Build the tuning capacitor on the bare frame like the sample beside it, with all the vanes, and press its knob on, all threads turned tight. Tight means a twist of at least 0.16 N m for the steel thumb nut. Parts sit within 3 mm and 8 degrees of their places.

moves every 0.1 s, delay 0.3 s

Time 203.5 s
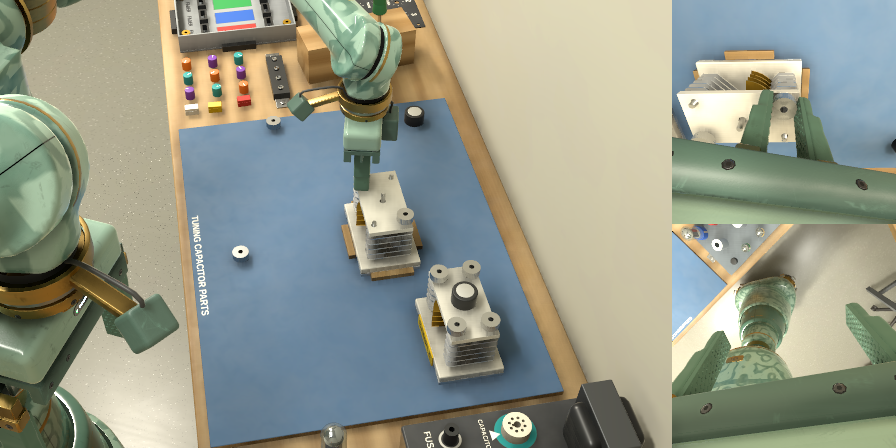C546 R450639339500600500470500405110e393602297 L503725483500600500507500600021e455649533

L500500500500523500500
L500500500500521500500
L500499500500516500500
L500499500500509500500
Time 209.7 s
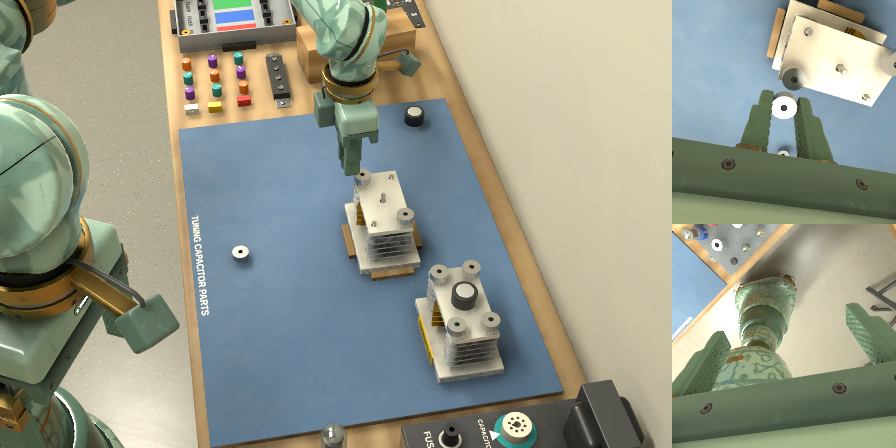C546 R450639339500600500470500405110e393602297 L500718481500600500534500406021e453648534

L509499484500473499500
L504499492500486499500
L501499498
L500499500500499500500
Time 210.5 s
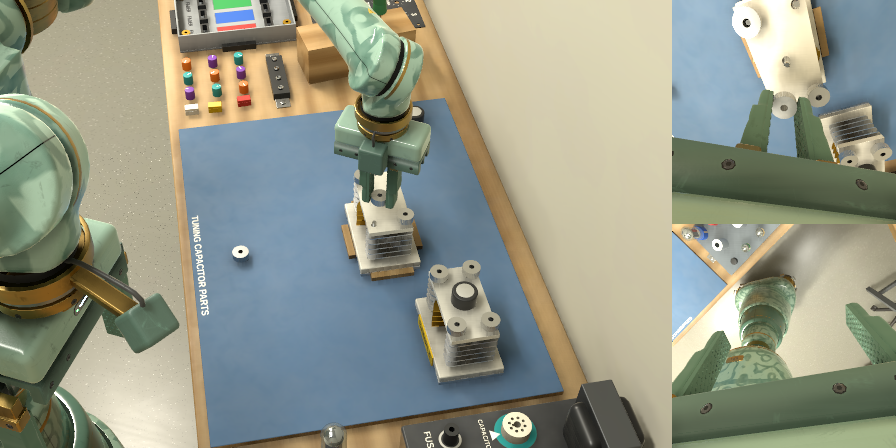C546 R450639339500600500470500405110e393602297 L509718466501600500593499464021e465649522

L497502494
L496506492
L496510491
L497511494
L499509498
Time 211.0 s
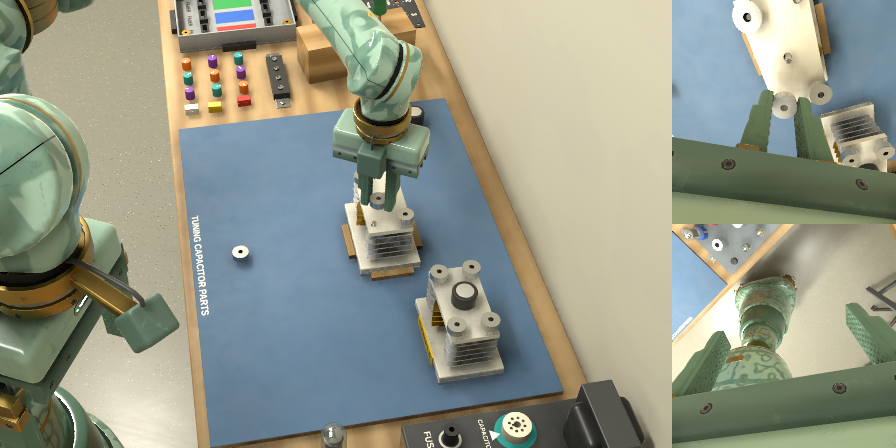C546 R450639339500600500470500405110e393602297 L508718464501600500593500464021e465650521

L499505500e501499499
L499502500500502500500
L500500500500512500500
L500500500500524500500
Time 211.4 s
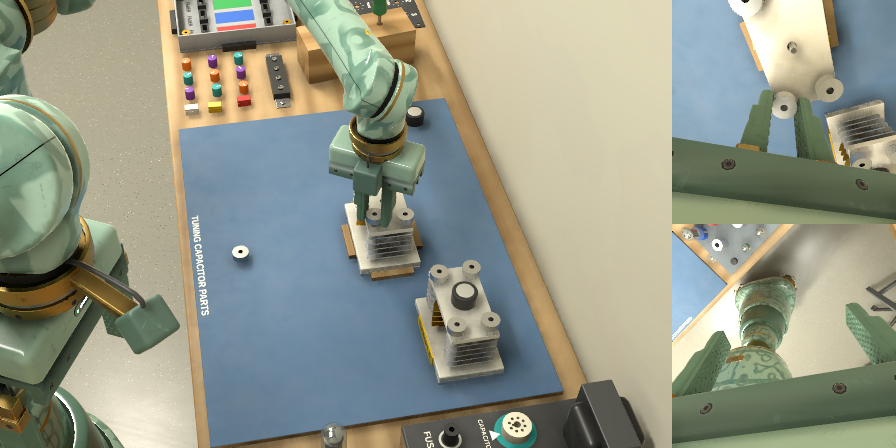C546 R450639338500600500470500405110e393602297 L507723462500600500593500464021e466652520

L500500500500539500500
L500500500500551500500
L500500500500555500500
L500500500500556500500
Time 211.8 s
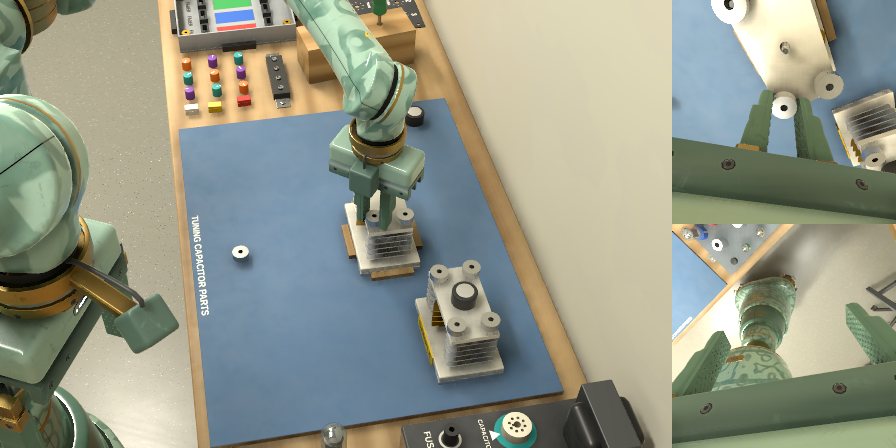C546 R450639339500600500470500405110e393602297 L507723462501600500585500447021e466652519

L500500500500556500500
L500500500500556500500
L500500500500557500500
L500500500500557500500
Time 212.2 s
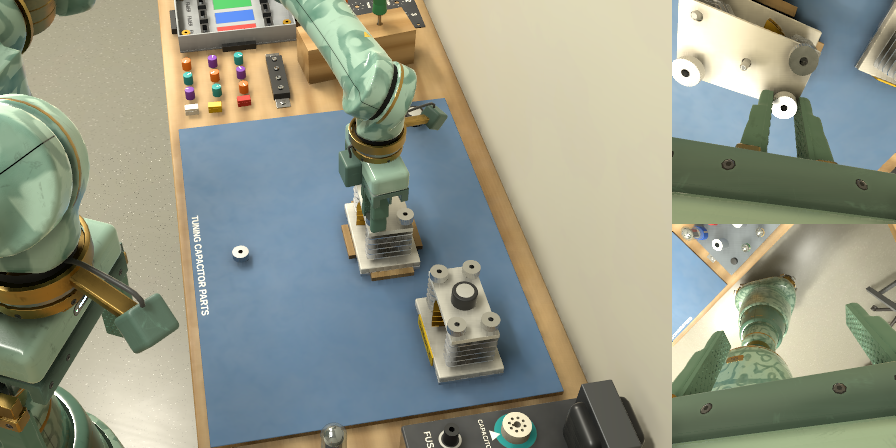C546 R450639339500600500470500405110e393602297 L507723462501600500520500402021e466654520

L500500500500556500500
L500500500500556500500
L500500500500556500500
L500500500500557500500
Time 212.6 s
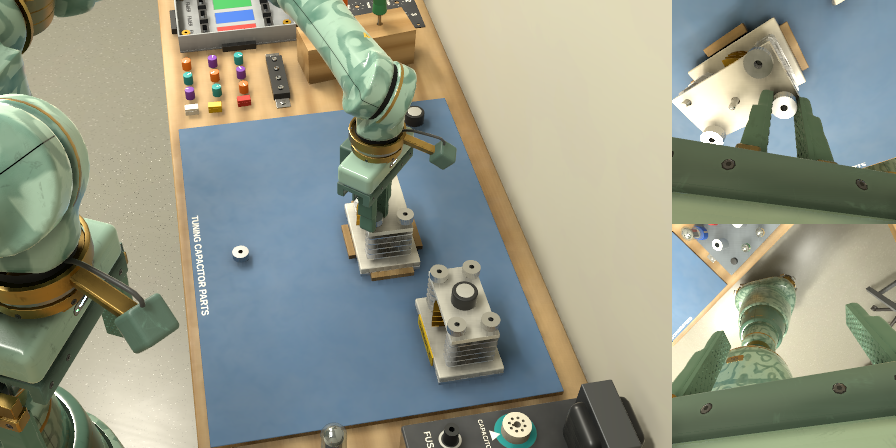C546 R450639339500600500470500405110e393602297 L507723462501600500438500422021e465656520

L500500500500556500500e500501499
L500500500500557500500
L500500500500556500500
L500500500500557500500
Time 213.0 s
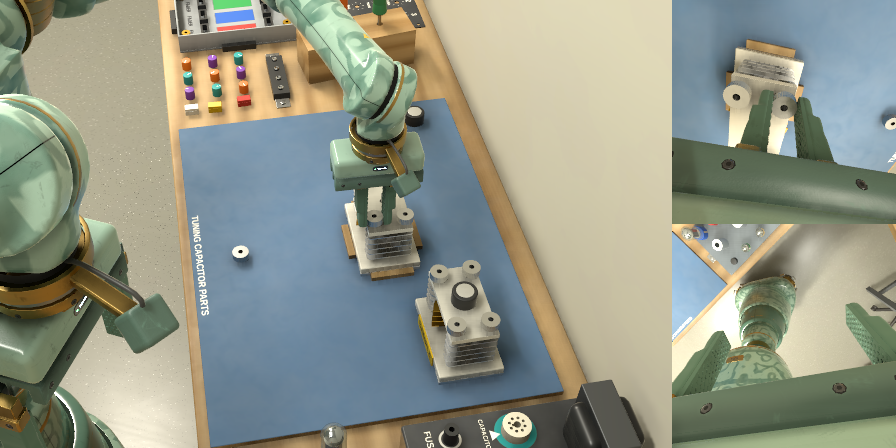C546 R450639339500600500470500405110e393602297 L507723462500600500400500496021e464658520

L500500500500557500500
L500500500500556500500
L500500500500556500500
L500500499500556500500
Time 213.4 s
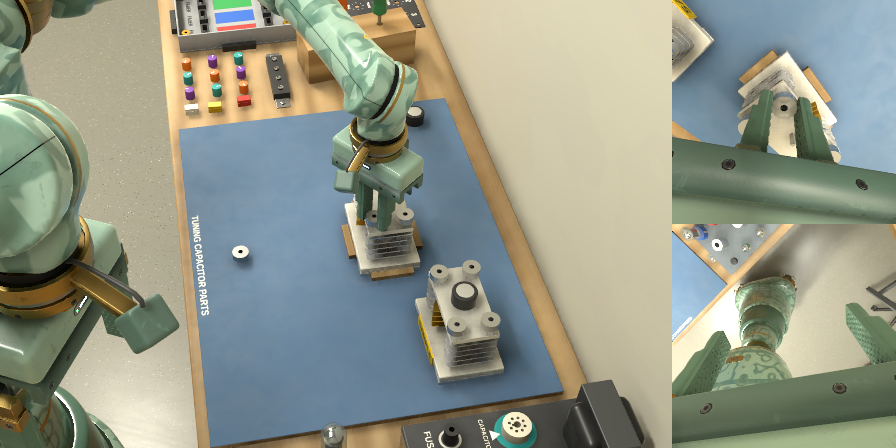C546 R450639339500600500470500405110e393602297 L507723462500600500432500574021e464659520

L500500499500556500500
L500500499500556500500
L500500500500557500500
L500500500500555500500
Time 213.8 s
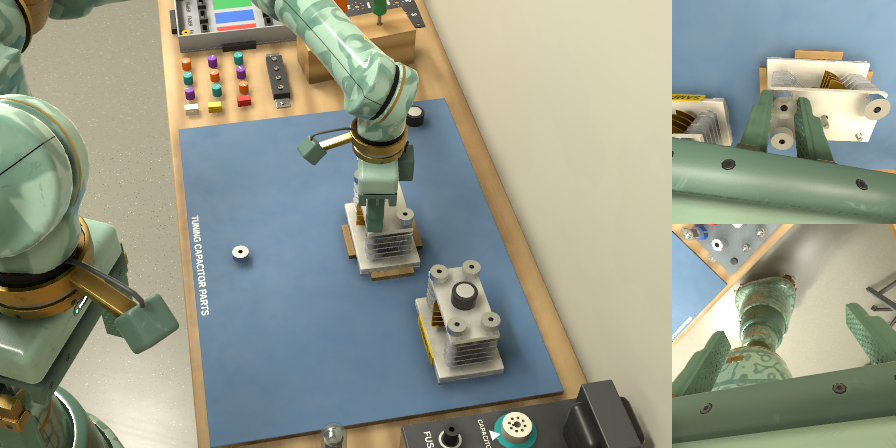C546 R450639339500600500470500405110e393601297 L507724462500600500512500599021e464662519

L500500500500544500500
L500500500500532500500
L500500500500517500500
hold
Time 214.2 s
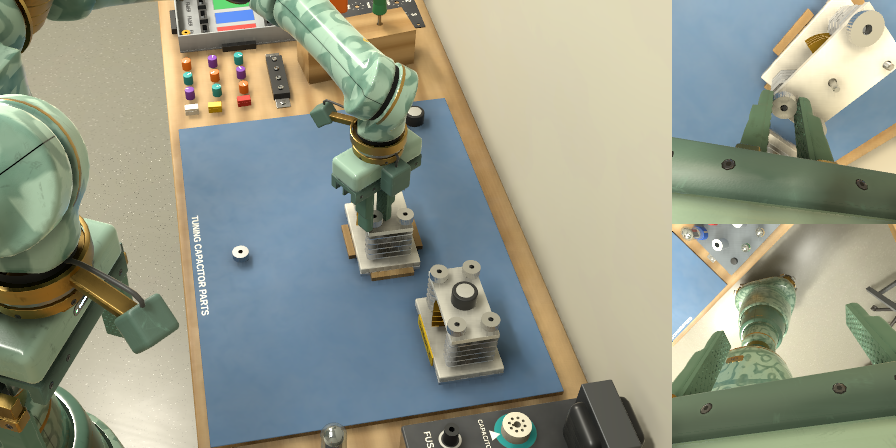C546 R450639338500600500470500405110e393601297 L507724462500600500583500556021e463664519

hold
L500500500500488500510
L500500500500473500507
L500500500500458500500
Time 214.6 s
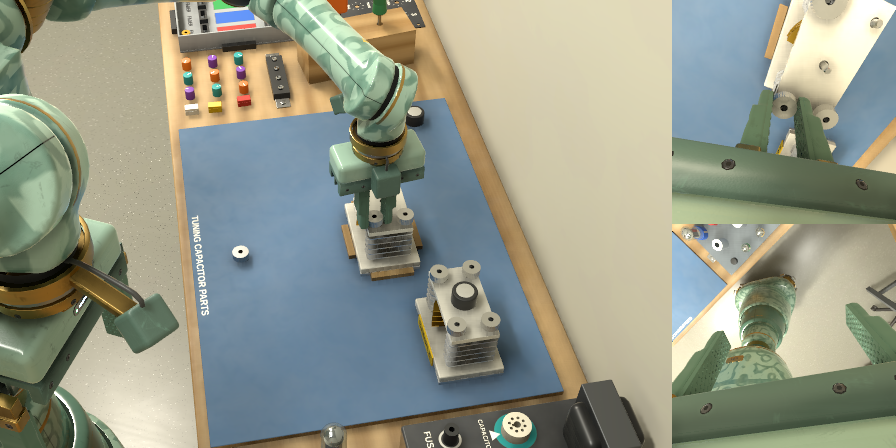C546 R450639339500600500470500405110e393601297 L507724462500600500596500529021e463665519

L500500500500448500500
L499500500500443500500
L499500500500442500500
L500499500500441500500e503492501
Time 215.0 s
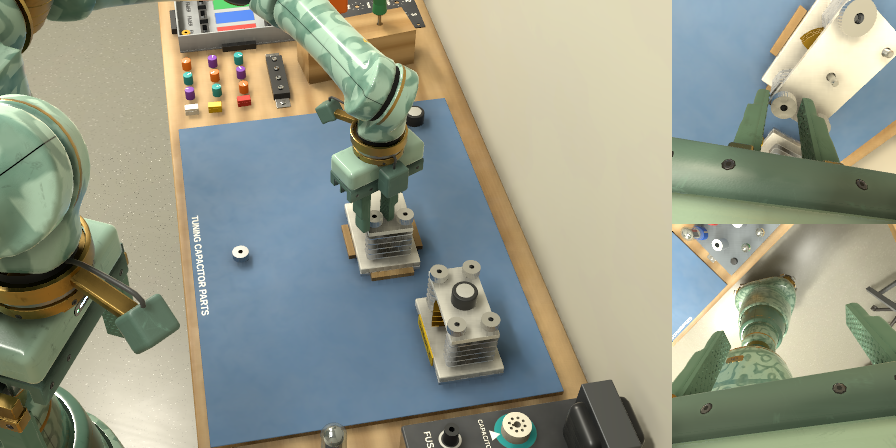C546 R450639338500600500470500405110e393601297 L507724462500600500578500563028e463664519

L500499500500441500500
L499499500500442500500
L499499500500442500500
L500500500500442500500
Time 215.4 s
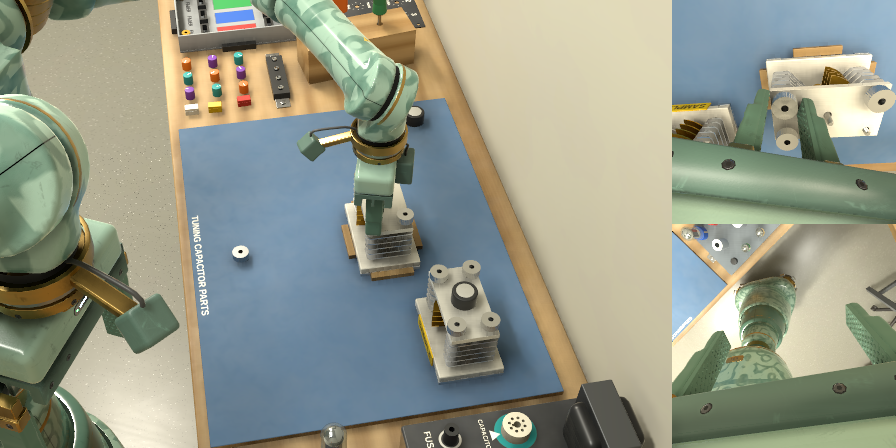C546 R450639339500600500470500405110e393602297 L507724462500600500512500599028e464661520

L500500500500442500500
L500499500500441500500
L499500500500442501500
L499500500500442501500
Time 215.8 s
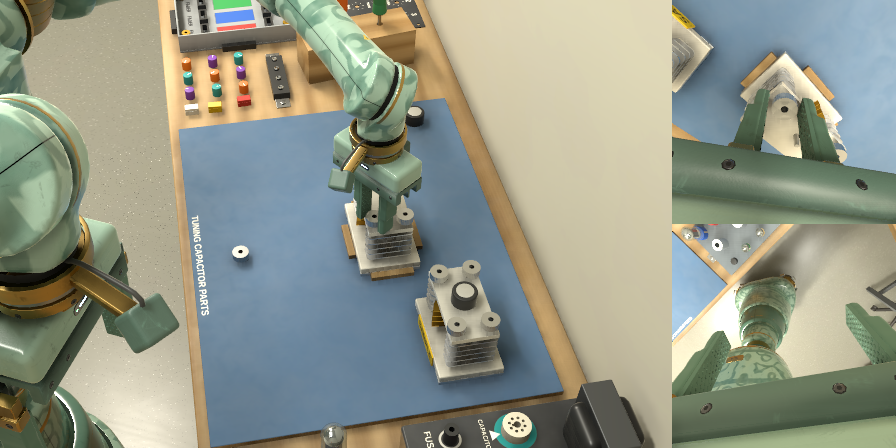C546 R450639339500600500470500405110e393602297 L507724462500600499422501563028e464659520

L500499500500442500500
L500499500500441500500
L499500500500442500500
L499500500500442500500
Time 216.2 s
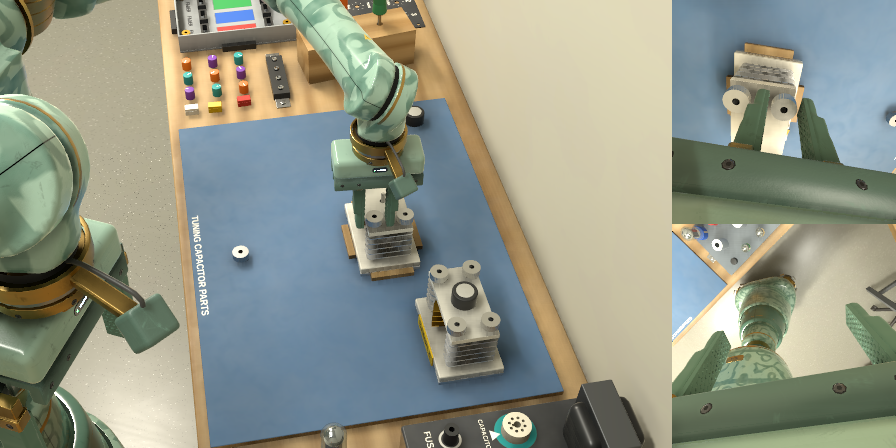C546 R450639339500600500470500405110e393602297 L507724462500600499401500490028e465658520

L500499500500441500500
L500499500500442500500e502492499
L500500500500442500500
L500499500500442500500
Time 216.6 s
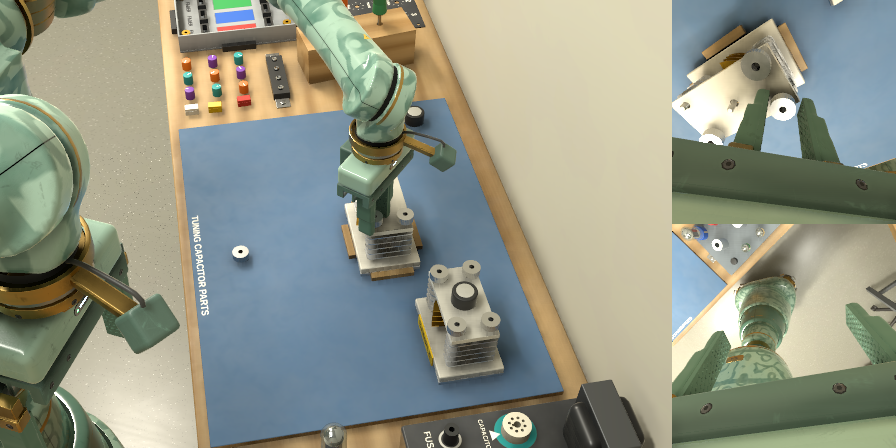C546 R450639339500600500470500405110e393602297 L507724462501600500456500410028e465656520

L499500500500443500500
L499500500500454500500
L499499500500470500488
L500499501500495500500
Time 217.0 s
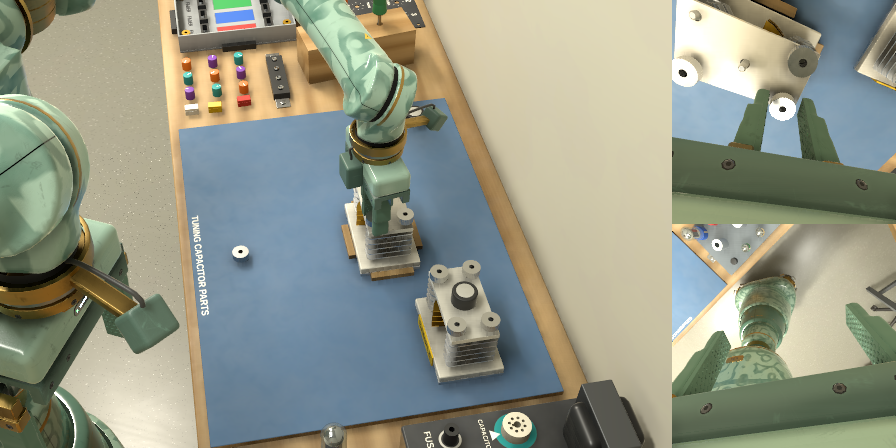C546 R450639339500600500470500405110e393602297 L507724462501600500532500405028e466653519

L500499500499520500500
L500499500500540500500
L500499500500553500500
L500499500500558500493
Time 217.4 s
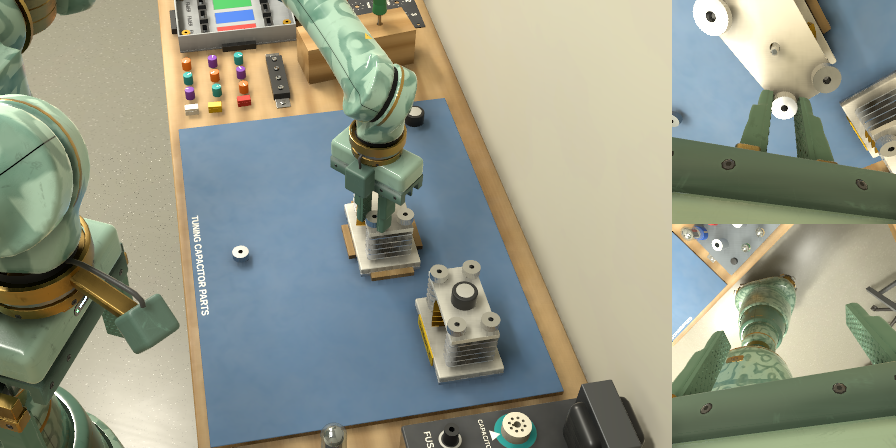C546 R450639339500600500470500405110e393602297 L507724462501600500578500438022e466652519

L500499500500558500504
L500499500500558500500
L500499500500558500500
L500499499500559500500
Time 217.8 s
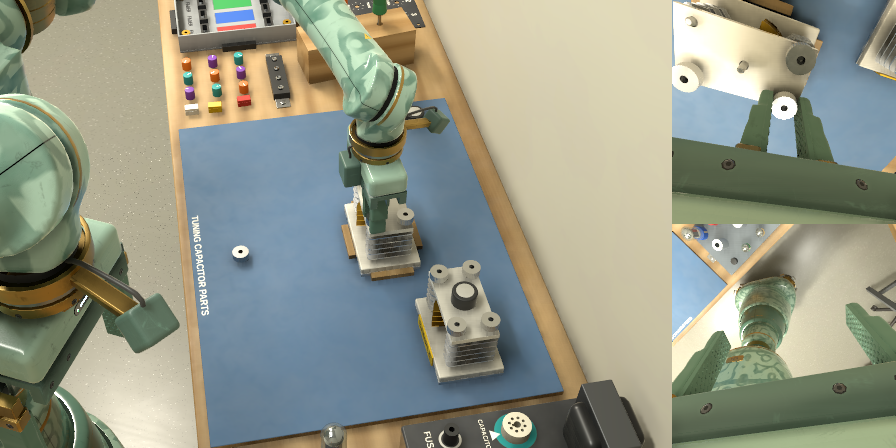C546 R450639339500600500470500405110e393602297 L507724462500600500514500401022e466654520

L500499499500559500500
L500499499499558500500
L500499499500558500500e500501500
L500499499500558500500
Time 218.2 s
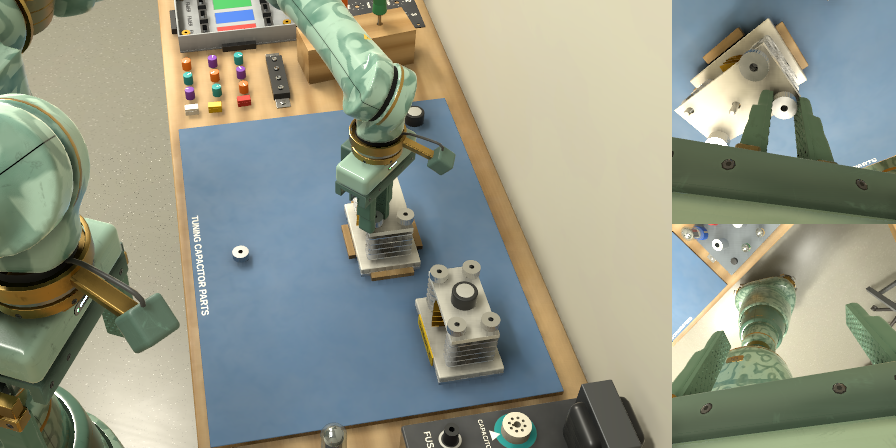C546 R450639339500600500470500405110e393602297 L507724462501600500440500420022e465656520

L500499499500558500500
L499500499500559500500
L499500499500558500500
L499500499500559500500
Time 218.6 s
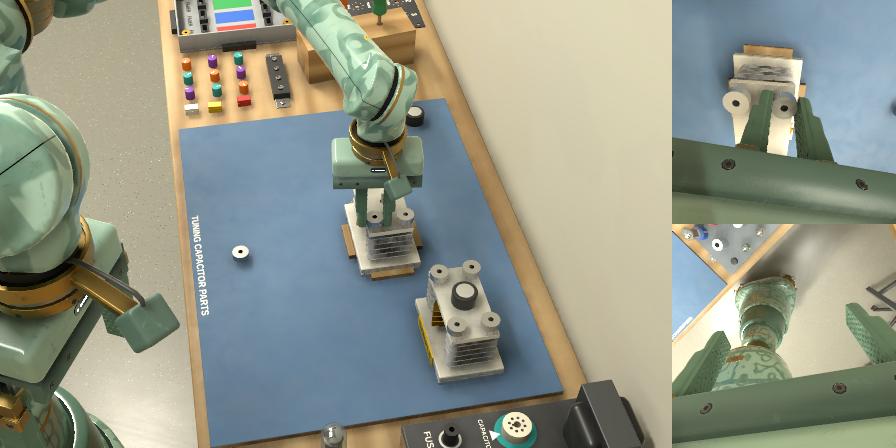C546 R450639339500600500470500405110e393602297 L507724462501600500400501508022e465658520

L499500499500559500500
L499500499500558500500
L499500500500558500500
L499500500500559500500
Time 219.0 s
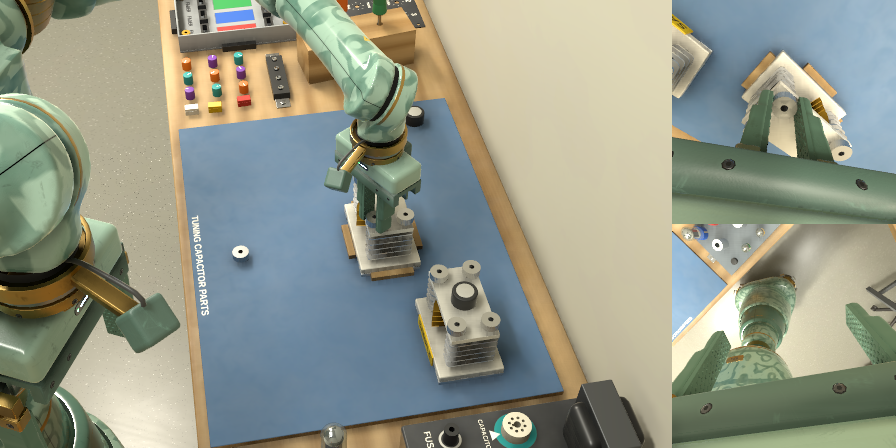C546 R450639339500600500470500405110e393602297 L507724462501600500444500583022e464660520

L499500500500558500500
L499500500500558500500
L499500500500557500500
L499500500500547500500
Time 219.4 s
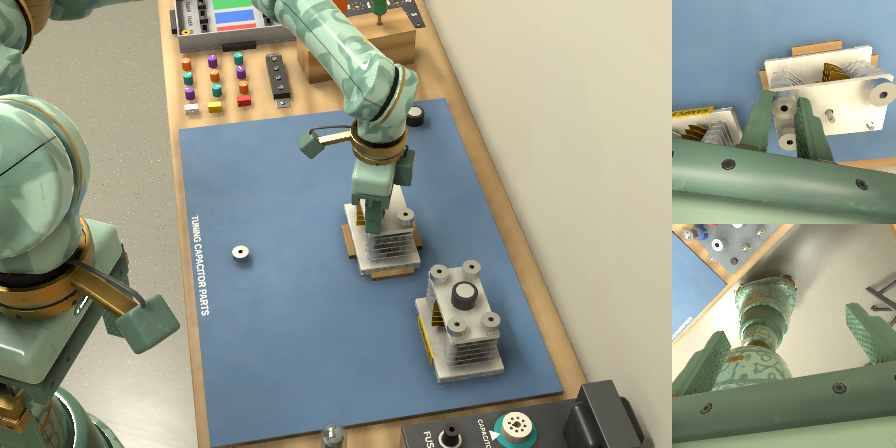C546 R450639338500600500470500405110e393602297 L507724462501600500530500595022e463662520

L499500500500531500510
L499499501500505500507
L500499501500480500500
L500500500500460500500
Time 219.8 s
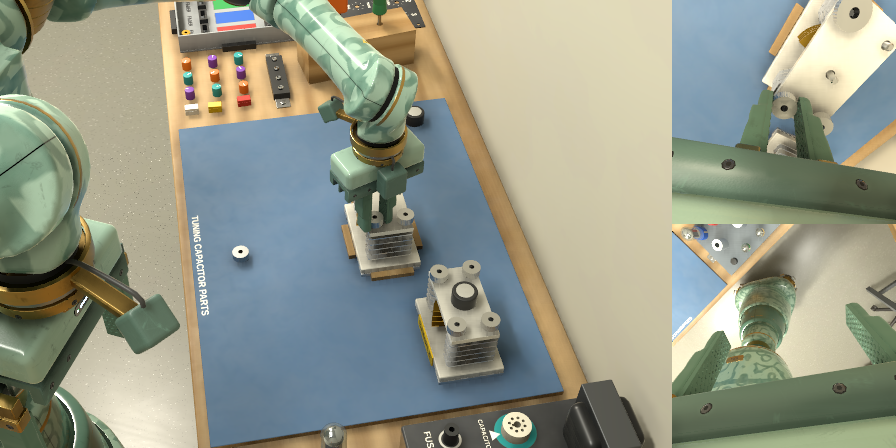C546 R450639338500600500470500405110e393602297 L507724462500600500590500543022e463664519

L500500500500447500500
L500499500500442500500
L499499500500442500500e503492500
L499499500500441500500
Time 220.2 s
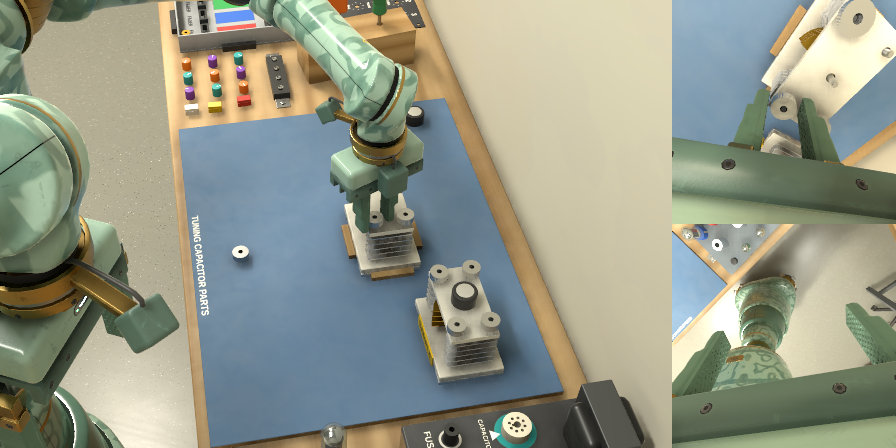C546 R450639339500600500470500405110e393602297 L507724462500600500578500562029e463664519

L499500500500441500500
L500500500500442500500
L500499500500442500500
L500499500500441500500
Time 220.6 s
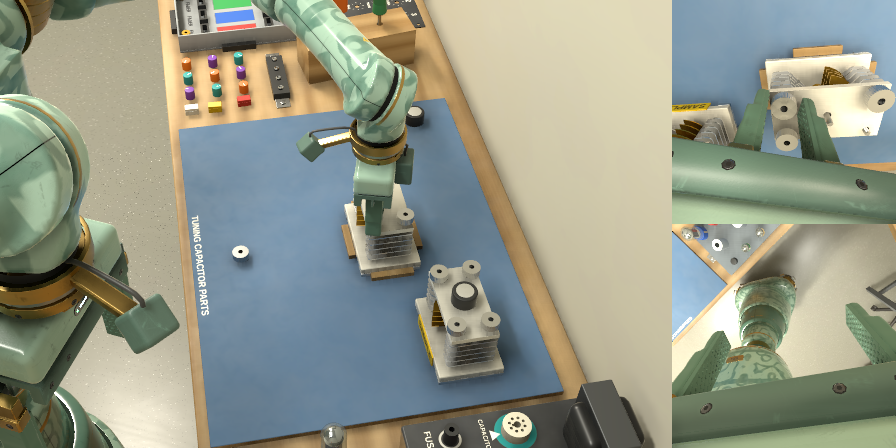C546 R450639339500600500470500405110e393602297 L507724462500600500512500599029e464661520

L499500500500442501500
L499500500500442501500
L500499500500442500500
L500499501500442500500
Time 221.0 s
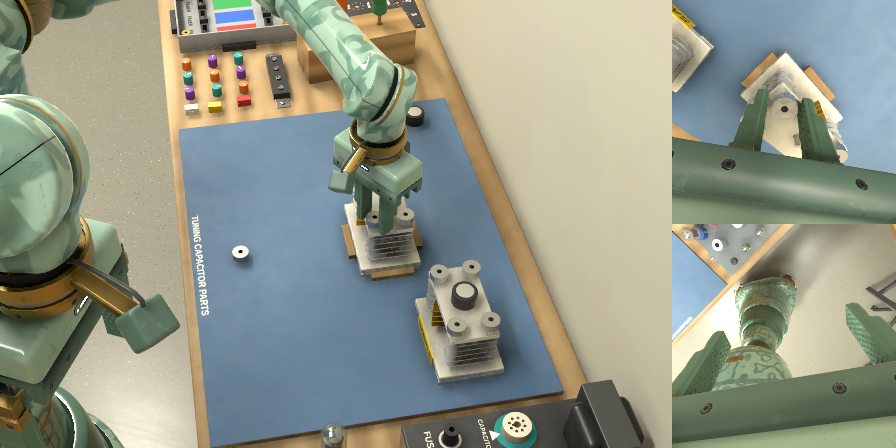C546 R450639339500600500470500405110e393602297 L507724462501600500422501563029e464659520

L500499500500441500500
L499500500500441500500
L499500500500442500500
L500499500500442500500
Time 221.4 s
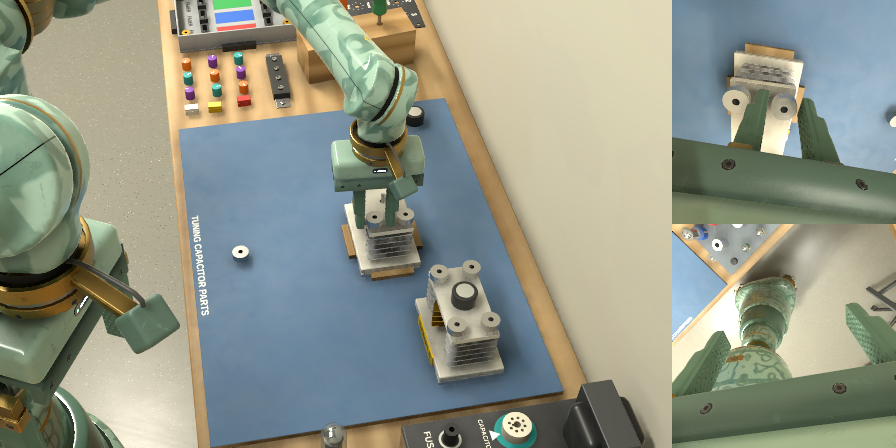C546 R450639339500600500470500405110e393602297 L507724462500600499402500479029e465658520

L500499500500442500500
L499500500500442500500e502491500
L499500500500442500500
L500499500500442500500
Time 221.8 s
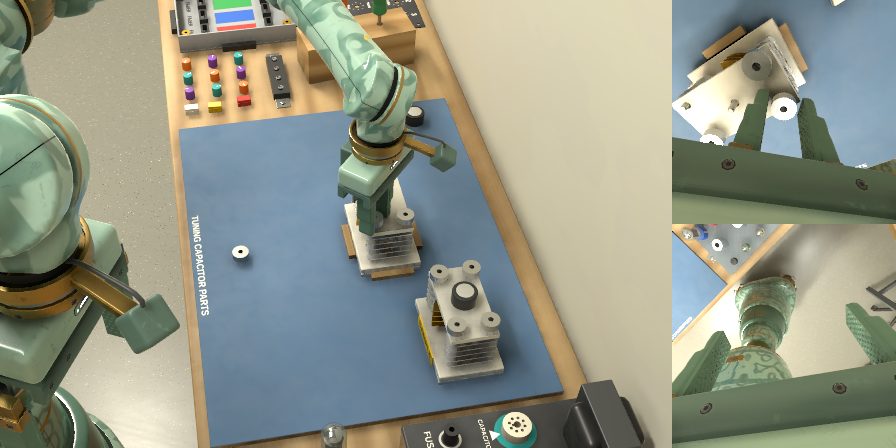C546 R450639339500600500470500405110e393602297 L507724462501600500456500410029e465656520

L500499500500444500500
L500499500500454500500
L499500500500467500500
L499500500500483500500
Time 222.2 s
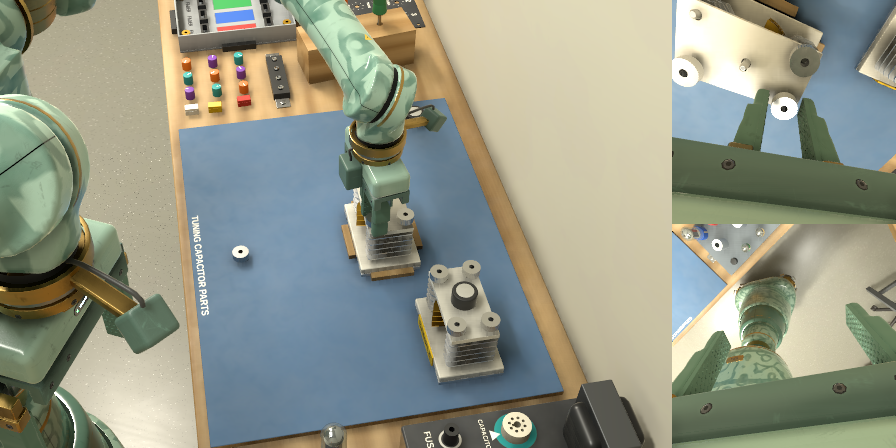C546 R450639338500600500470500405110e393602297 L507724462501600500532500405029e466653519

L500499500500495500500
L500499500
hold
L499500501500502500488
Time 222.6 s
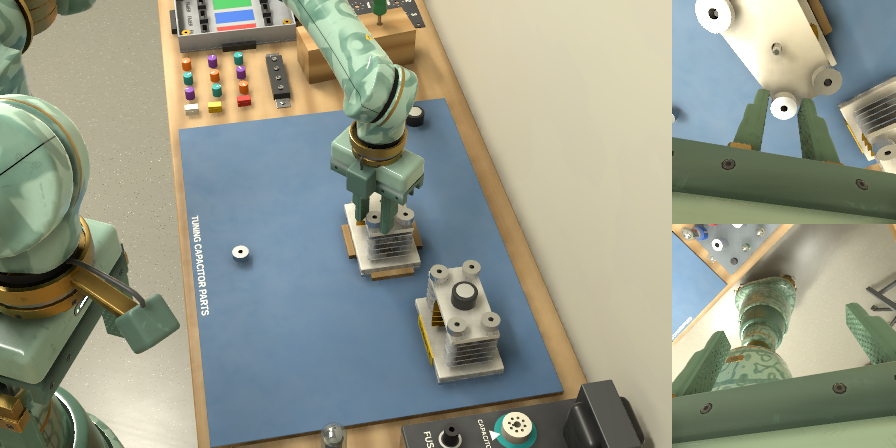C546 R450639339500600500470500405110e393602297 L507724462500600500582500442029e466652519

L499500501500512500500
L500500500500526500500
L500500500499541500500
L500500500499553500493
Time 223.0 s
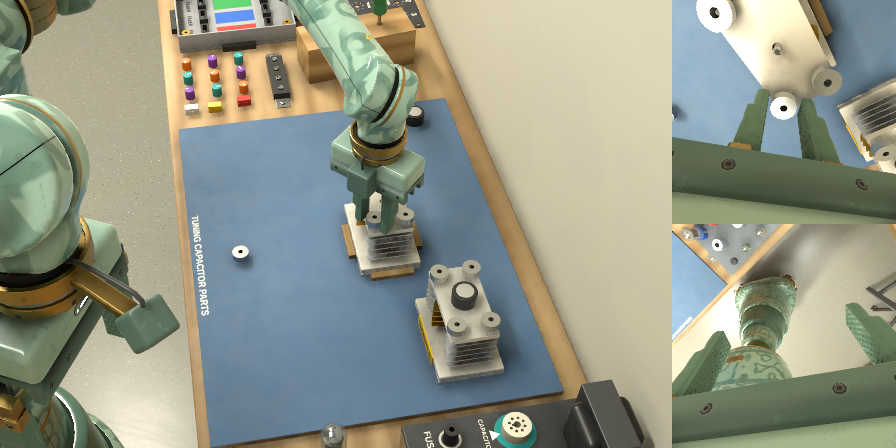C546 R450639338500600500470500405110e393602297 L507724462500600500581500442022e466652519

L500500500500558500504
L500500500500558500500
L500500500500558500500
L500500500500558500500
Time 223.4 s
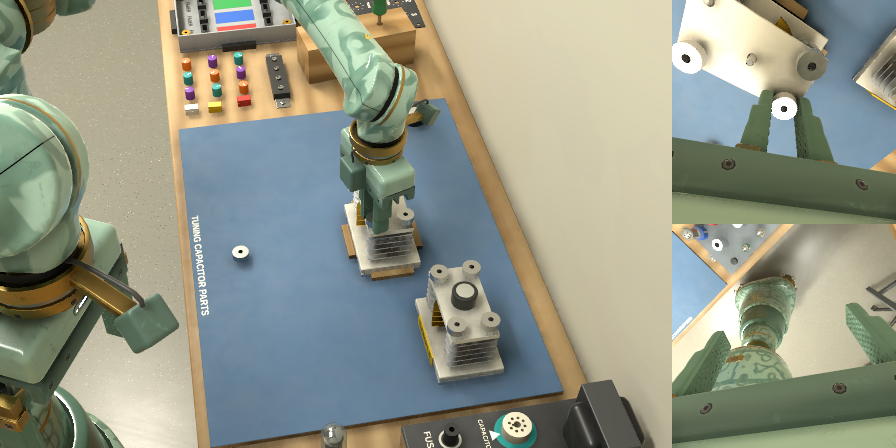C546 R450639339500600500470500405110e393602297 L507724462500600500546500411022e466654520

L500500500500559500500
L500500500500558500500
L500500500500558500500
L500500500500558500500
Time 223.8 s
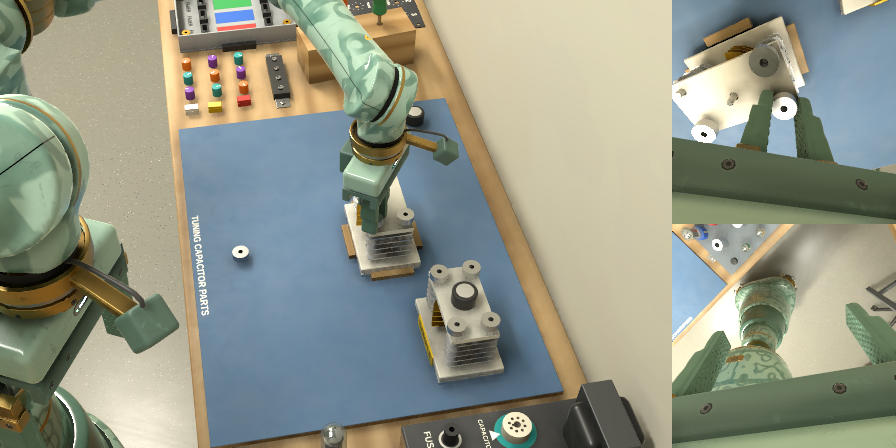C546 R450639339500600500470500405110e393602297 L507724462500600500449500414022e465656520

L500500500500559500500
L500500500500559500500
L500500500500558500500e500501500
L499500500500558500500
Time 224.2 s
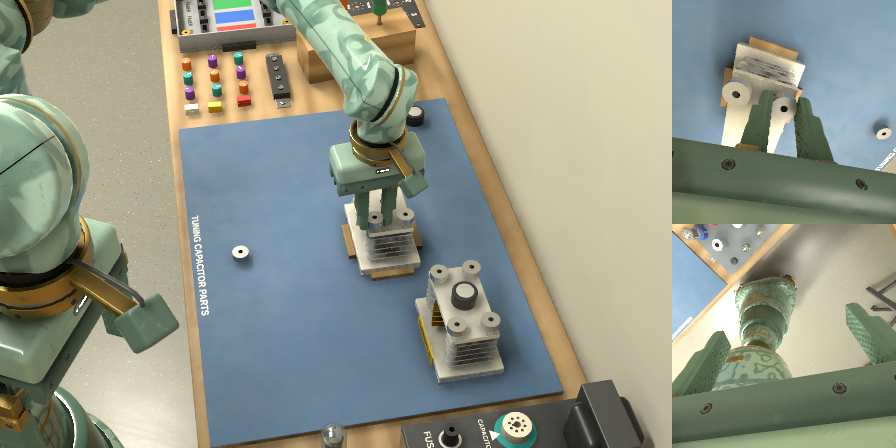C546 R450639339500600500470500405110e393602297 L507724462500600500403500474022e465658520

L499500500500559500500
L499500500500558500500
L499500500500558500500
L499500500500559500500
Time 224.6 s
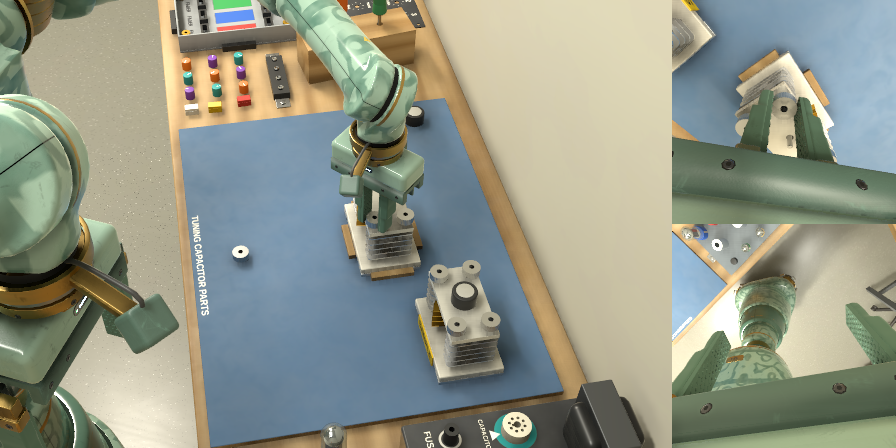C546 R450639339500600500470500405110e393602297 L507724462501600500420500560022e464659520

L499500500500559500500
L499500500500559500500
L499500500500558500500
L500500500500556500500
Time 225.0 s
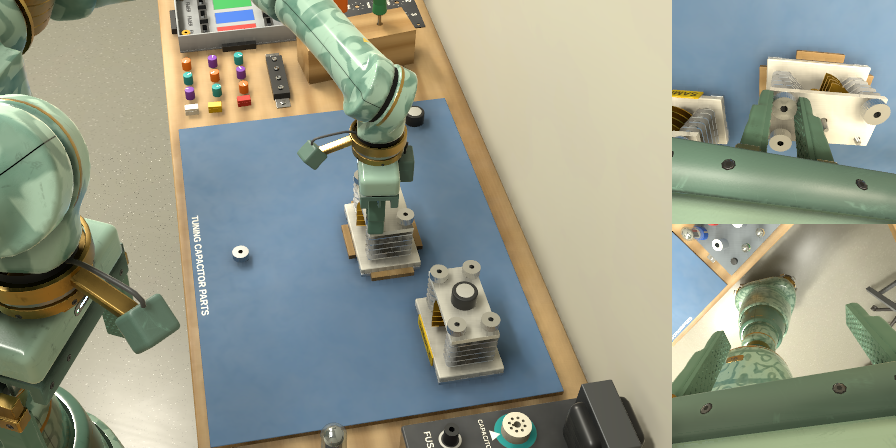C546 R450639338500600500470500405110e393602297 L507724462501600500508500600022e464662520

L500500500500546500500
L500500500500531500510
L500500500500506500507
L500500500500480500500
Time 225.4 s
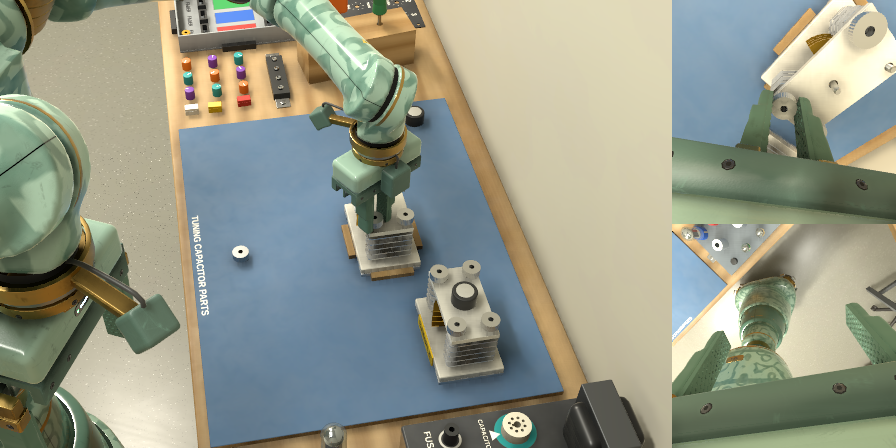C546 R450639338500600500470500405110e393602297 L507724462501600500582500557022e463664519

L499499500500459500500
L499499500500447500500
L499499500500443500500
L500500500500442500500
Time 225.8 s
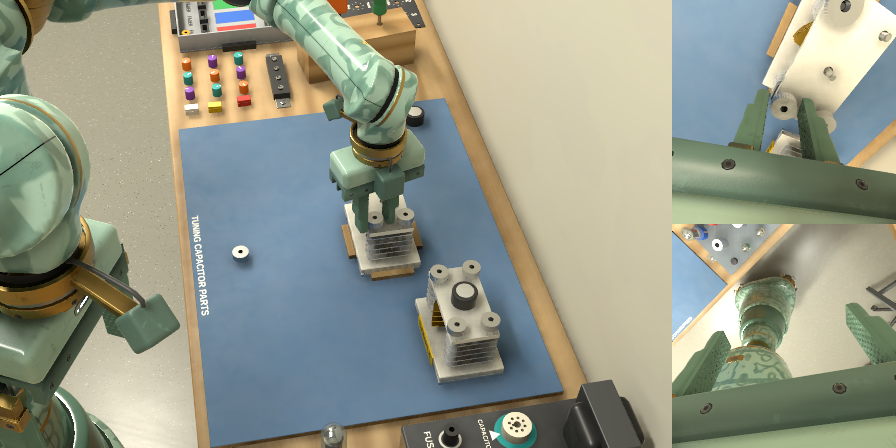C546 R450639339500600500470500405110e393602297 L507725462500600500588500547029e463664519

L500500500500441500500
L499500501500441500500
L500499500500442500500
L500499500500442500500e503492499
